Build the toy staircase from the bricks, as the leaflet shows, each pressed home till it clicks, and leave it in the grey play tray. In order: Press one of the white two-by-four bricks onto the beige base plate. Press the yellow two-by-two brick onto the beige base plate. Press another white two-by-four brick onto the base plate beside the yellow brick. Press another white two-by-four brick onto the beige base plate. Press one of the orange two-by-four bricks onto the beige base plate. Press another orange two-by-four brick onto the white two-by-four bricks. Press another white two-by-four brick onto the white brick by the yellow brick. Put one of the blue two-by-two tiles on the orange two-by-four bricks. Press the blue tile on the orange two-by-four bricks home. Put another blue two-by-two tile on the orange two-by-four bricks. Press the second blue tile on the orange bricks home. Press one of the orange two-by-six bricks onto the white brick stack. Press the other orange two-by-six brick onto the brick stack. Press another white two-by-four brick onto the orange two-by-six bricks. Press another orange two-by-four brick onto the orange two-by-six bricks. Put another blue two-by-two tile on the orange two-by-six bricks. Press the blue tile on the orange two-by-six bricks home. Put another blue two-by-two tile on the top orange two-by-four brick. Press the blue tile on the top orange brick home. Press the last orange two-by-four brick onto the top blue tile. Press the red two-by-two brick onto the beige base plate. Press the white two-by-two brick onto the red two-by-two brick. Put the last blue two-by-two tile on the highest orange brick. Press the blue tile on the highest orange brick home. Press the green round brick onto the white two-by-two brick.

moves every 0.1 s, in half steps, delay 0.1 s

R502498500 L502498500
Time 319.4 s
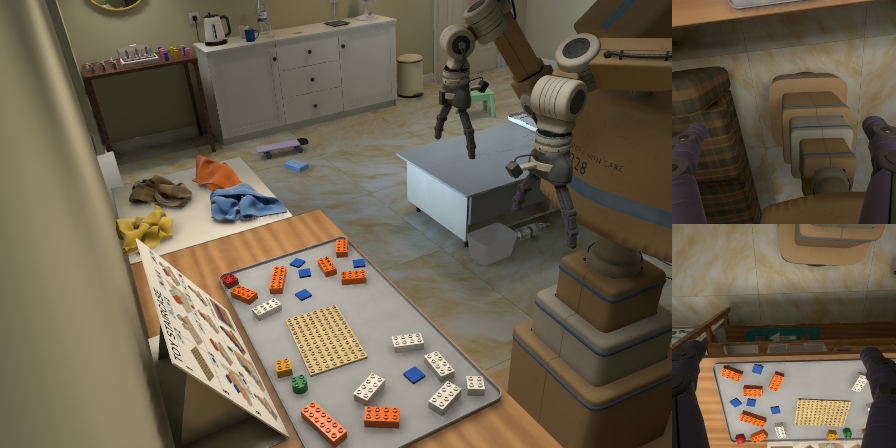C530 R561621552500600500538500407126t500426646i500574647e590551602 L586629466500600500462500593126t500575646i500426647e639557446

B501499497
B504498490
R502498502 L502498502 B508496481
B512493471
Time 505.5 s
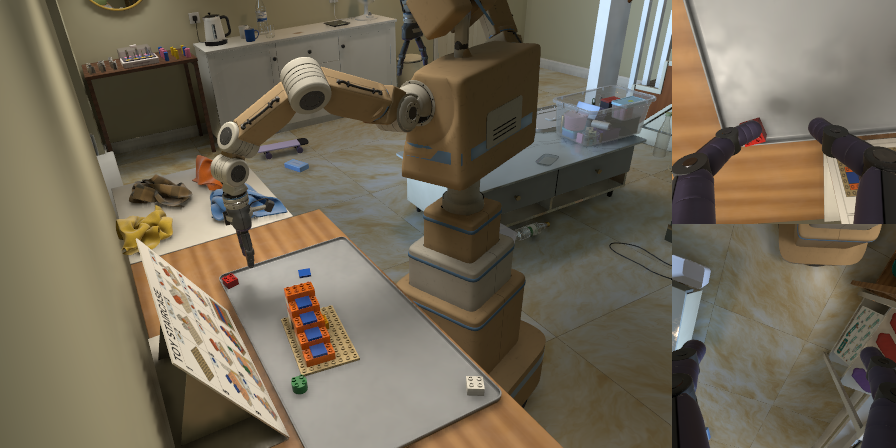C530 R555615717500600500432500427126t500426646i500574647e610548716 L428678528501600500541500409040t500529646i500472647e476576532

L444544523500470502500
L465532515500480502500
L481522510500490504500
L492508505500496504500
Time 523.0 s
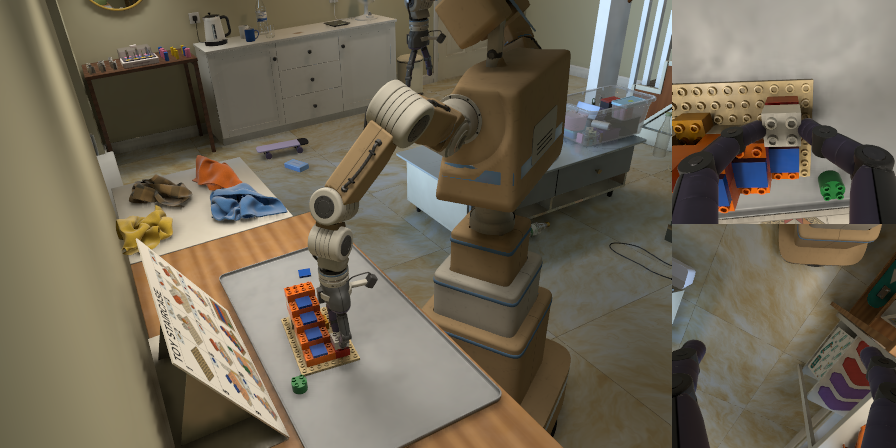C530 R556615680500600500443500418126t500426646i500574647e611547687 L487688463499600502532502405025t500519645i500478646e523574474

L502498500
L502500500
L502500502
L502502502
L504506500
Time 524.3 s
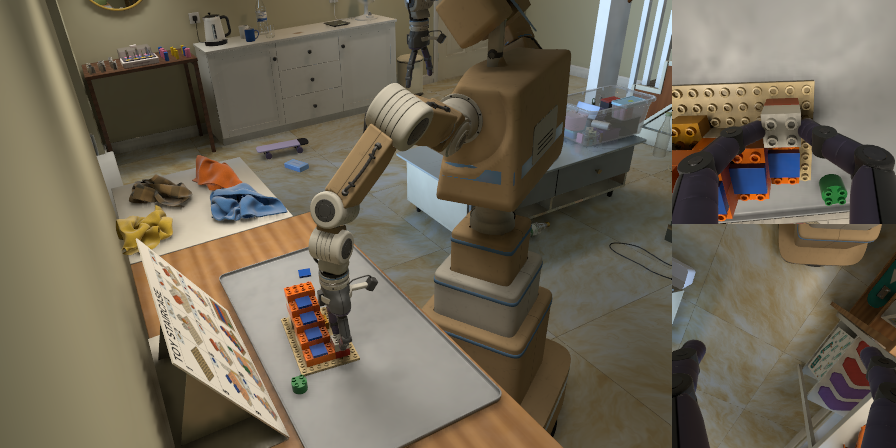C530 R556615681500600500443500418126t500426646i500574647e610547687 L487690463499600502532502405024t500519645i500478646e522576474

hold
L504500502
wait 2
L502498500t500479491i500531486
L502496500t500493498i500511497
Lt500501500i500499500
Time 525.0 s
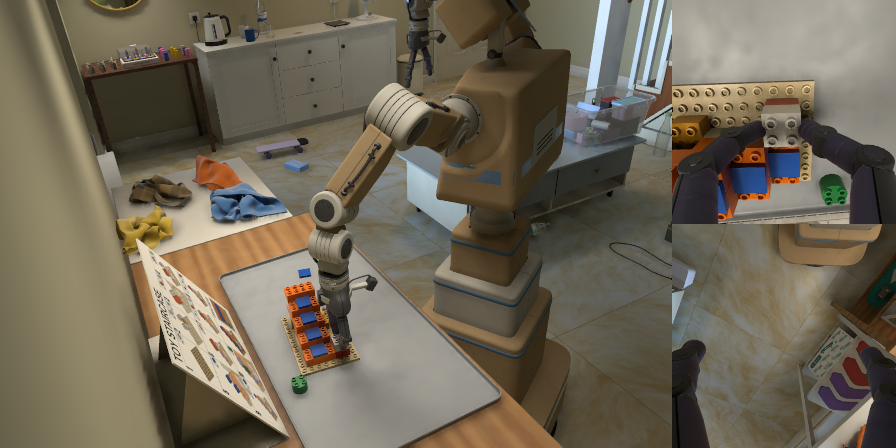C530 R556615680500600500443500418126t500426646i500574647e611547687 L487690462499600502532502405025t500519645i500477646e522576474

L502492502t500503500i500497500
L502482502498500500500t500505500i500496500
L504470502496500498500t500509500i500493500
L504466502t500508500i500495500
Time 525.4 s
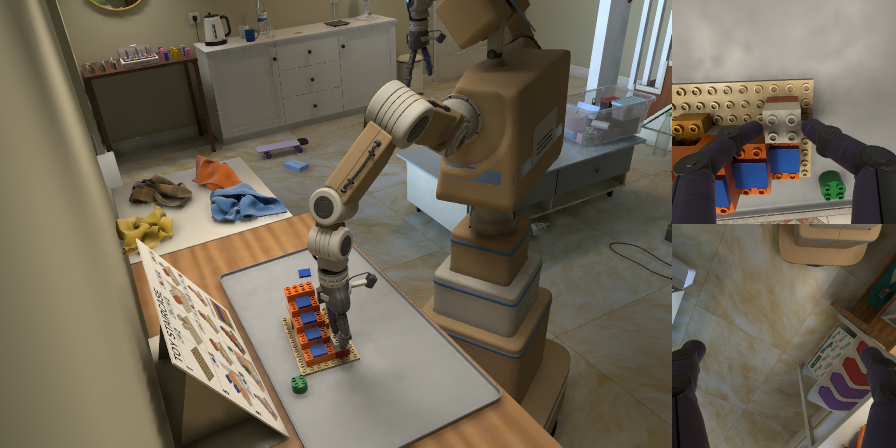C530 R556615680500600500443500418126t500426646i500574647e611547687 L487687463500600500532500405036t500525646i500473646e523573474

L504472500i500497500
L502484500
hold
hold
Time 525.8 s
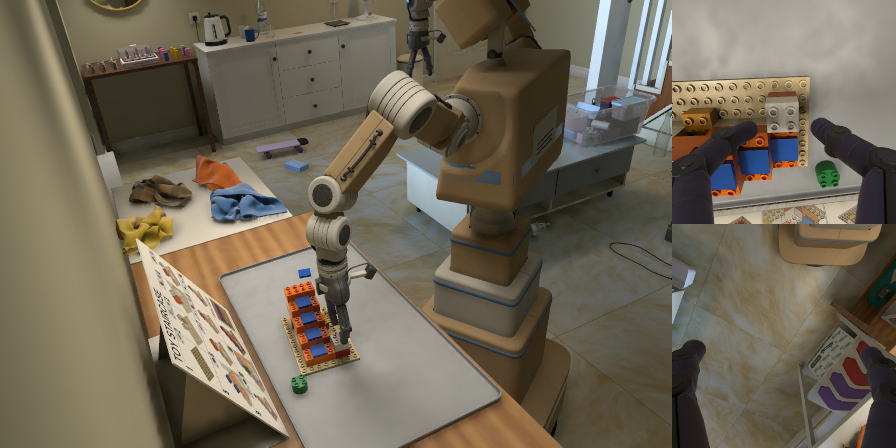C530 R556615680500600500443500418126t500426646i500574647e611547687 L487683463500600500532500405044t500531646i500470646e524571475

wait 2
Lt500506503i500494502
Lt500517504i500480504
Lt500535502i500468502
Lt500534499i500465499
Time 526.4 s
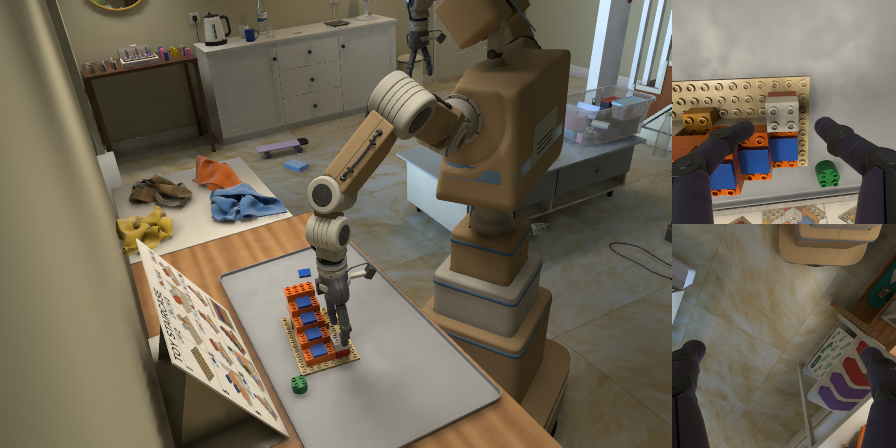C530 R556615680500600500443500418126t500426646i500574647e611547687 L487683463500600500532500405058t500538648i500463649e524571475

Lt500525496i500473496
Lt500512497
Li500494498
hold
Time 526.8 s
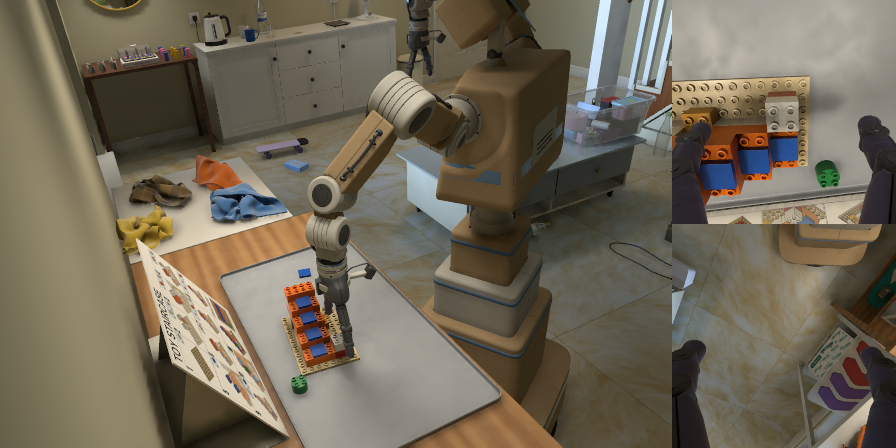C530 R556615680500600500443500418126t500426646i500574647e611547687 L487683463500600500532500405126t500573647i500428647e524571475

Li500501500
L502486500t500487500i500512500
L502470502t500488500
L499448514t500489499i500511499
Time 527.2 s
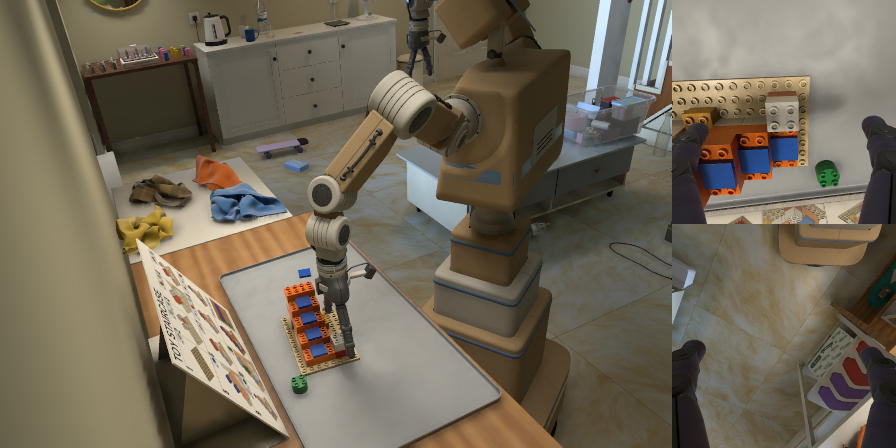C530 R556615680500600500443500418126t500426646i500574647e611547687 L487682463500600500532500405117t500567647i500433647e525569476

L493430535500502500500t500493499i500510499
L481434566500504500500t500494500i500511500
L472456595500506500500t500495500i500512500
L465478611502506500500t500494500i500512498
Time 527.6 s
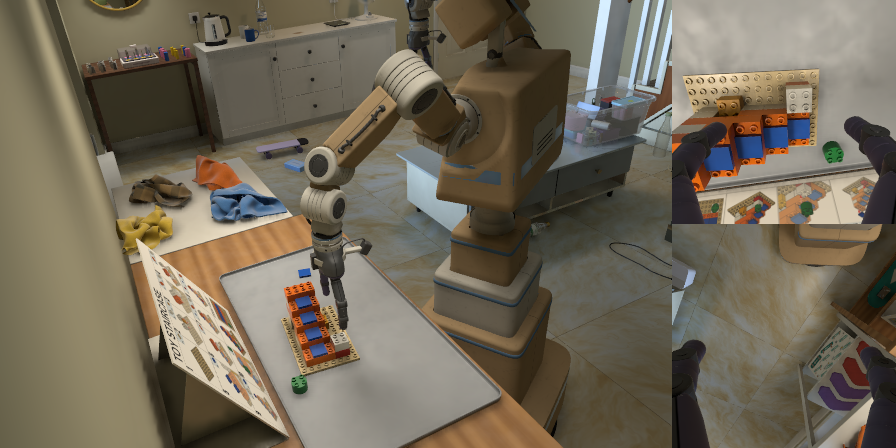C530 R556615681500600500443500418126t500426646i500574647e611547687 L484669473500600499530499405094t500557646i500447647e526561481

L465490615502506500500t500493500i500512494
L467496613502506500500t500492500i500513489
L467496613502506500500t500492500i500513486e443506533
L467502613502506500500t500492497i500506492
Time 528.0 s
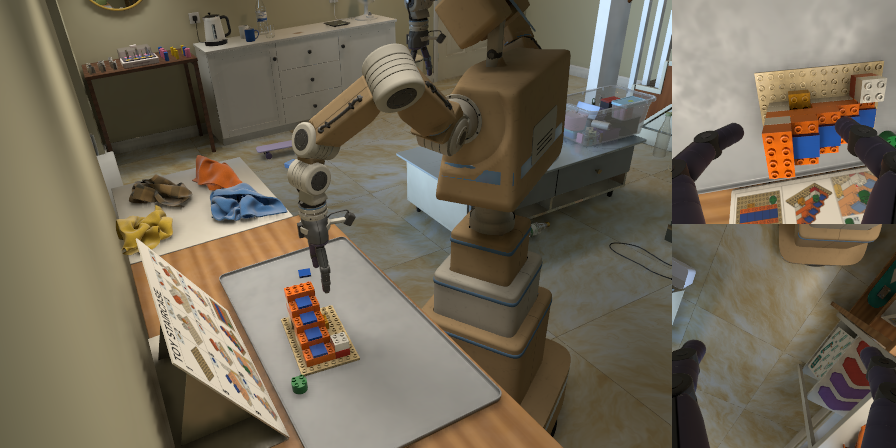C530 R556615680500600500443500418126t500426646i500574647e611547687 L477668494500600499527499404072t500550646i500461641e520562485

L465510613502506500500t500492493i500503494
L467530607502508502500t500492490i500502498
L470550599502506502500t500489487e423536559
L473562589502504502500t500488495i500507497e425538568
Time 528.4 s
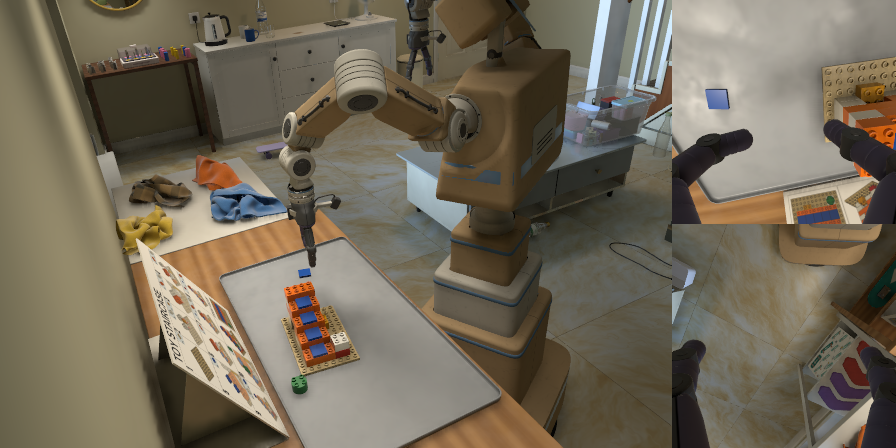C530 R556615681500600500443500418126t500426646i500574647e611547687 L469672518501600499522499402054t500539640i500469631e505565494

L475566582502506502500t500501501i500501500
L480562568t500501498i500499500
L486558551502504502500t500501495
L492546529t500497496i500501500
